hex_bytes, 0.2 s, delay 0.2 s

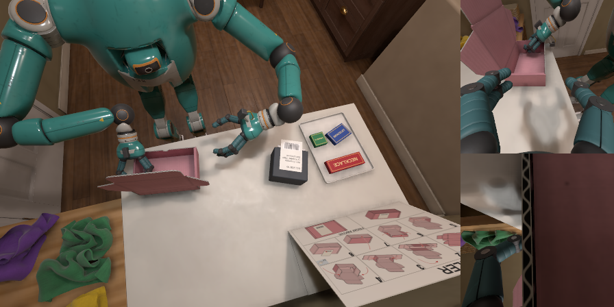R -328 715 167, 9 59 -81, 99 1 12, 4, tips 0 -10 127, 12 12 131, -12 11 130. L -39 599 281, -89 43 -17, -12 14 98, 88, tips 0 56 146, 12 -50 147, -12 -49 147. Base. Camera 751, 0 93 36, 100 0 0

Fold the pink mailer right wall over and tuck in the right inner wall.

800800800800800800FFF80080080080080080080080080085681A84B79479F90D8DD8007B07DE80087479580086F7A5800800800
